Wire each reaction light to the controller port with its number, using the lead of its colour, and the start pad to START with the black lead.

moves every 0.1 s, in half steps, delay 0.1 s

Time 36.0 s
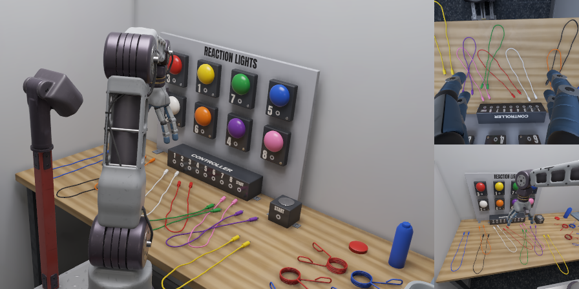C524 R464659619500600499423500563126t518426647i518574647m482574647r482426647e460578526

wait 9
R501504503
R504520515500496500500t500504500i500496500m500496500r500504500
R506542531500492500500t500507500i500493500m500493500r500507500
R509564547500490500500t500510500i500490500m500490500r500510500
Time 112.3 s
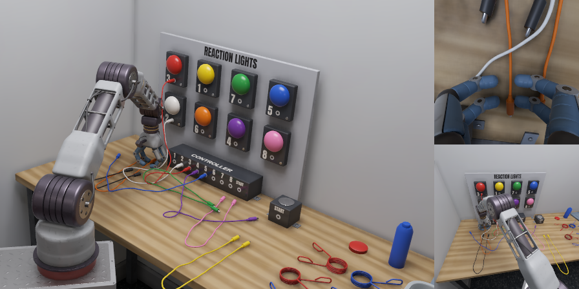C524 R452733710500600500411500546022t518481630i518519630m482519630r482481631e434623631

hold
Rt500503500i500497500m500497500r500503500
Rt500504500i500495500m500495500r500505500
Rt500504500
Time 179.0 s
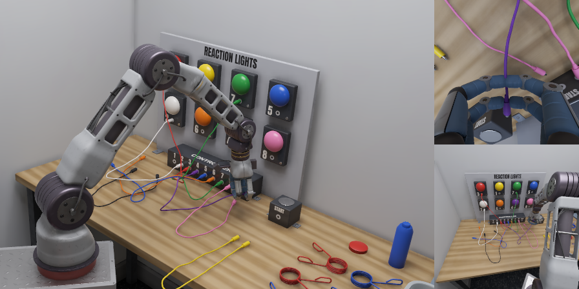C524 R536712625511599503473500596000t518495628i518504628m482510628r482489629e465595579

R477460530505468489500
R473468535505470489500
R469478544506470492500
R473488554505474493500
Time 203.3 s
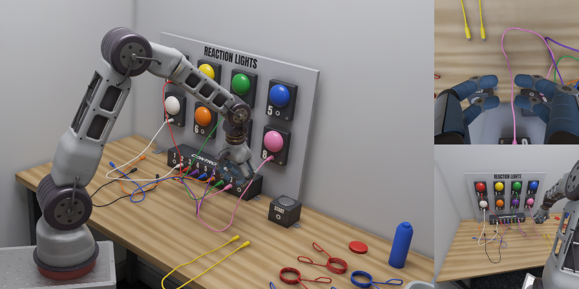C524 R530695605510599513425500566022t518481631i518519631m482519631r482481631e451583561

R472556410490502508500
R473558409491502506500
R475558410491502506500
R475560413493502507500
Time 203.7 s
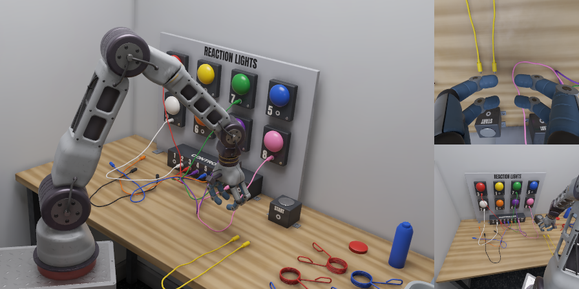C524 R524705588506600507425500566022t518481631i518519631m482519631r482481631e451583558

R483570430493502507500
R492576451491502506500
R502568480492500504500
R508552498496500502500
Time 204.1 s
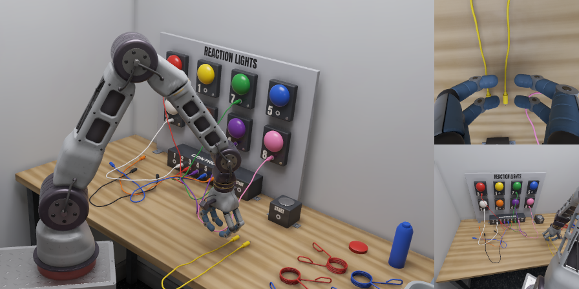C524 R520721572501600501426500568022t518481631i518519631m482519631r482481631e462587557

R508528506
hold
hold
R500500500
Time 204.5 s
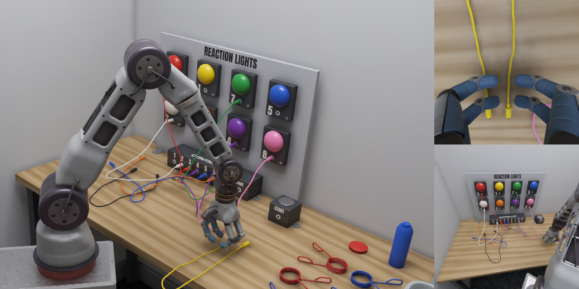C524 R521726573500600500426500567022t518481631i518519631m482519631r482481631e465589558

R501502503
R510504514
R520506528
R526510537500502500500
R526514537
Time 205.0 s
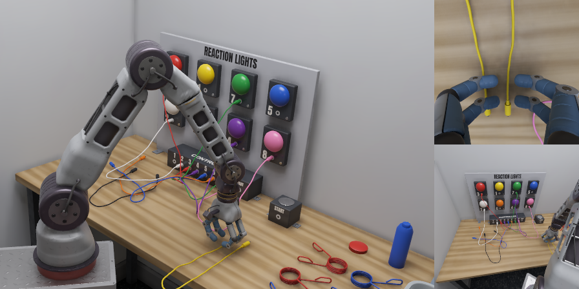C524 R524727577500600500426500568022t518481631i518519631m482519631r482481631e468591560

R518520527
R510522514
R498518511
R490510510
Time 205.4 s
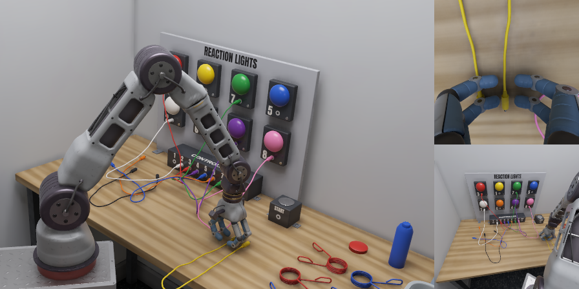C524 R527732581500600500427500568022t518481631i518519631m482519631r482481631e472594563

R494510505
R501512498
hold
hold
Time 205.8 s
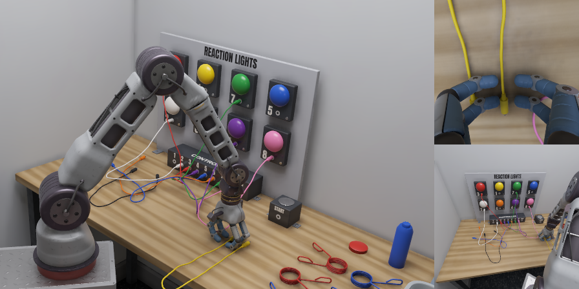C524 R526733582501600500427500568022t518481630i518519630m482519630r482481630e472595564

hold
Ri500500501
hold
Rt500503501i500497501m500496501r500503501
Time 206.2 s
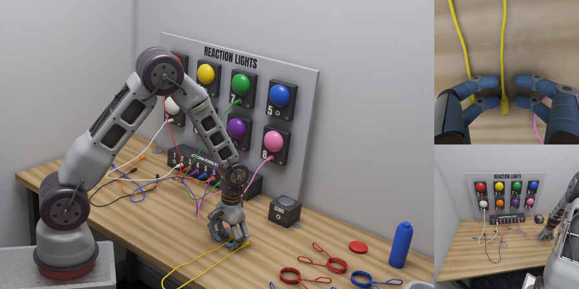C524 R526733582500600500427500568021t518482630i518519630m482519630r482481630e472595564

Rt500504500i500496500m500495500r500505500
Rt500504500i500496500
Rt500503500i500496500m500495500r500505500
Rt500503500i500496500m500495500r500505500
